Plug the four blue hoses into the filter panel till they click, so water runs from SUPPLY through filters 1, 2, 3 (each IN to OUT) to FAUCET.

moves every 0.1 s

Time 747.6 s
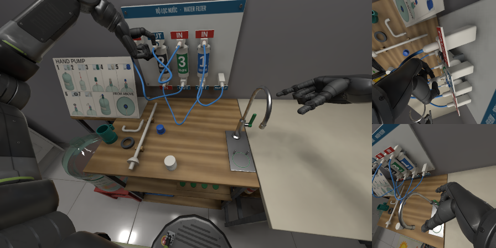C549 R568559317415552497513528595072t515488623i515606624m506544574r490540566l479539560e625523215 L468539377591529530530405501002t518466606i518443608m507455563r490456556l477458551e394528295 E518539

L500501504
L500501505
L500501506t502483492i504517488l501501500
L500501507t503481490i505519486
Lt504479488i505521484
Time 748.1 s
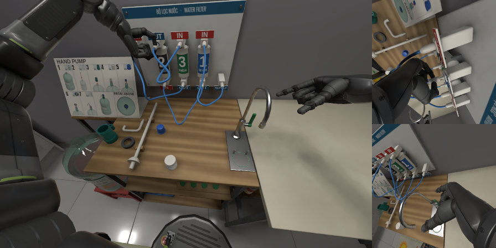C549 R568559318415552497513528595072t515488623i515606624m506544574r490540566l479539560e625523216 L469539379591529529530405501002t516466606i518442608m507455563r490457556l478458551e396528298 E518539

L500501506t505478487i505523482
hold
Lt505477486i505522484
hold
hold
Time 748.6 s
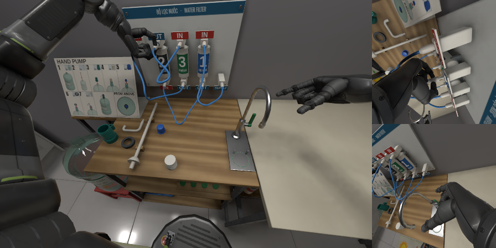C549 R568559318415552497513528595072t515488623i515606624m506544574r490540566l479539560e625523217 L469539380591529529530405501001t514465605i518442608m507455563r490457556l478458551e397528298 E518539

hold
L500502502
L500502500501500499500
L499503499
L499503498
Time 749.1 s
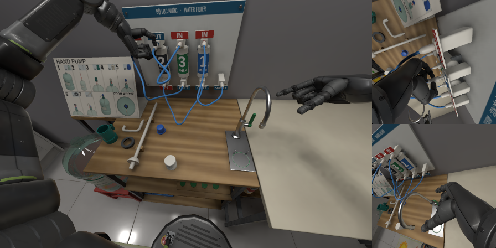C549 R568559318415552496513528595072t515488623i515606624m506544574r490540566l479539560e625523216 L469540379591528530529404501001t514465606i518442608m507455563r490457556l478458551e396529297 E518539

L500502498
L500501498
hold
hold
hold
hold
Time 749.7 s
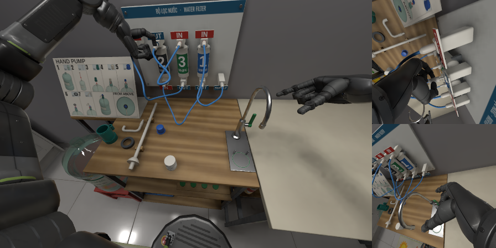C549 R568559318415552497513528595072t515488623i515606624m506544574r490540566l479539560e625523215 L469540379591528530529404500001t515465606i519443608m507455563r490457556l478458551e395529296 E518539

hold
L499501498498499501500
L499501497495499501500
L499500496493498501500
L499499496493499500500
L500499496495499500500
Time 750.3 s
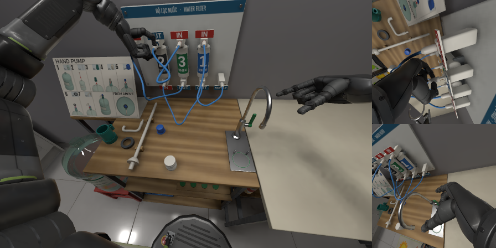C549 R568559317415552496513528595072t515488623i515606624m506544574r490540566l479539560e625523215 L468540378590531529530405508001t515465606i519443608m507455563r490457556l478458551e397528297 E518539

hold
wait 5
L500500498
hold
L501500499
hold
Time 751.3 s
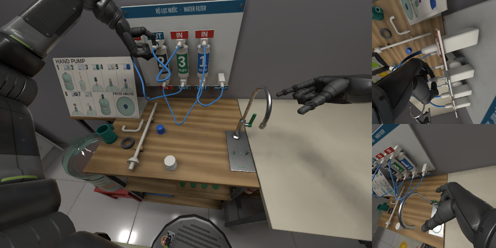C549 R568559317415552497513528595072t515488623i515606624m506544574r490540566l479539560e625523215 L468539378590532529530405510002t515465606i519443608m507455563r490457556l478458551e398527297 E518539

L500500500
L500500501
L500500503
L500501505
L500502507
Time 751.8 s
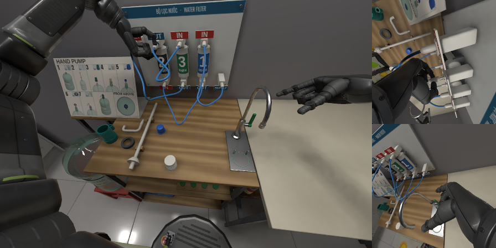C549 R568559318415552497513528595072t515488623i515606624m506544574r490540566l479539560e625523216 L469539379590532529530405510001t515465606i518442609m507455563r490457556l478458551e399527299 E518539

L499502508
L500502508
hold
hold
hold
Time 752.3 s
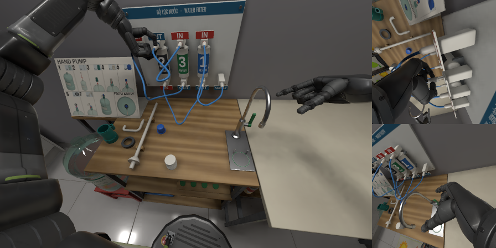C549 R568559318415552497513528595072t515488623i515606624m506544574r490540566l479539560e625523217 L469540381590532528530405510001t512464605i518442609m507455563r490457556l478458551e400528300 E518539

hold
hold
hold
L500501500e512497507
L499500496
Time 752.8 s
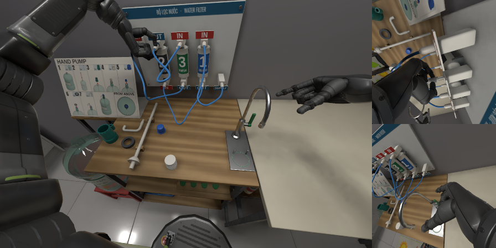C549 R568559318415552497513528595072t515488623i515606624m506544574r490540566l479539560e625523217 L469540381590532529530405510001t512464605i518442609m507455563r490457556l478458551e400527300 E518539

L498499495
hold
hold
L499499497
hold
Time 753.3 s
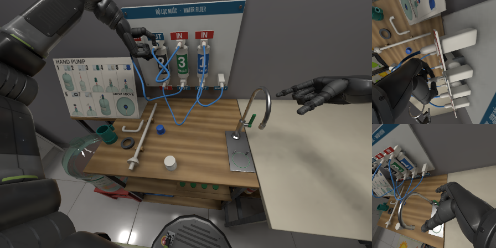C549 R568559318415552497513528595072t515488623i515606624m506544574r490540566l479539560e625523215 L468540379590532529530405510001t514465606i519442609m507455563r490457556l478458551e398527297 E518539

L499500497
hold
hold
hold
hold
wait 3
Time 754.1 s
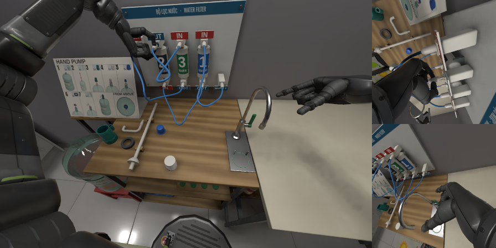C549 R568559318415552497513528595072t515488623i515606624m506544574r490540566l479539560e625523215 L468540379590532529530405510001t515465606i519442609m507455563r490457556l478458551e398527297 E518539

L500500498
L500500500
L500500501
L500501502
L500502503
L500502504
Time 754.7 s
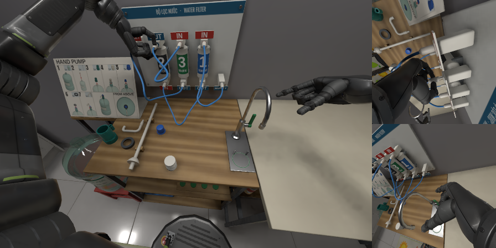C549 R568559318415552497513528595072t515488623i515606624m506544574r490540566l479539560e625523215 L468539380590532529530405510001t514465606i518442609m507455563r490457556l478458551e399527298 E518539

L500502505
hold
hold
hold
hold
